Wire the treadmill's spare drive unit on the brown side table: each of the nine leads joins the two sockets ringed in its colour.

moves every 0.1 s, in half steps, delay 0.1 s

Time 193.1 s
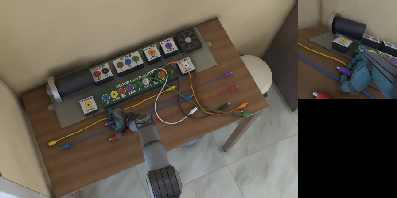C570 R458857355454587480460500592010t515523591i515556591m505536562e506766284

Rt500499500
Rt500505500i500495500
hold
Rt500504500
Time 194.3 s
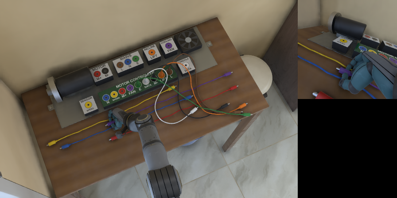C570 R458857355454587480460500592002t515528590i516548591m505536560e506766284

R502474500
R504454499505502495500i499489494m500500497
R506440499516506488500t502512494
R508430499527510480500
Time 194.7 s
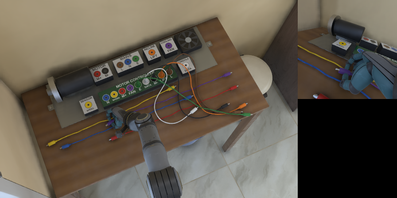C570 R458851355456588483461498592001t514528590i517547591m505536557e506762281

R512428498533512473500i501489494m500500497
R514426498534512469500
R516424498534512467500
R518422499534512467500
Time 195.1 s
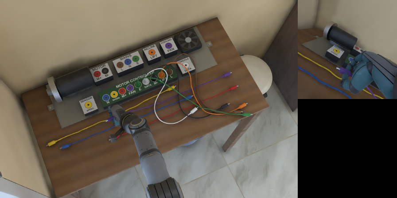C570 R461839356470595503466486593001t514528590i515547591m505536554e507753271

R524426501531512465500m500501499e484462434
R529430504531512463500e456474430
R535434507529510462500e428486423
R544438514529508460500e419500427
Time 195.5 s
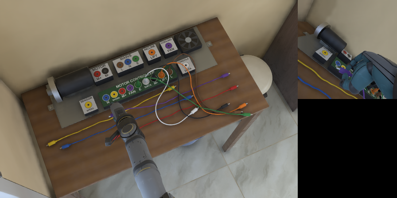C570 R466828357491597522468476592002t514528590i515547591m505537553e501747260

R553444519526508458500e422510438
R560454524524506456500e433518455
R563464529522504454500e443522472
R558474538520500455500e449530493
